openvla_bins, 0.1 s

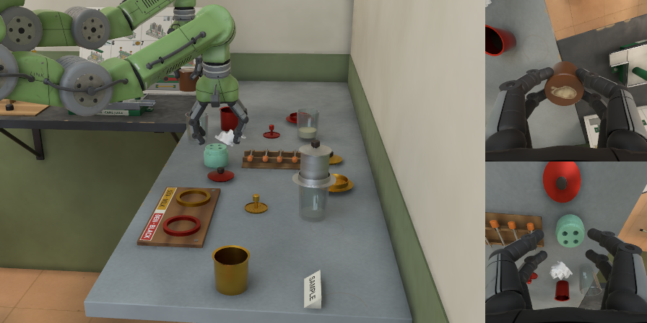R -53 -61 1299, 1 85 53, -100 1 0, 62, tips 19 -39 146, 18 39 147, -18 39 147, -18 -39 147. L -157 -251 1623, 1 93 37, -93 -13 36, 30, tips 19 20 146, 18 -26 146, -18 -33 146, -18 28 146. Base. Camera 504, -1 -93 -37

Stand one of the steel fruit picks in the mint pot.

142 128 122 127 131 130 85 128 133 128 128 123 128 128 123 128 128 133 128 128 128 128 128 128 128 30 128 128 128 128 128 128 128 128 128 128 128 128 128 128 128
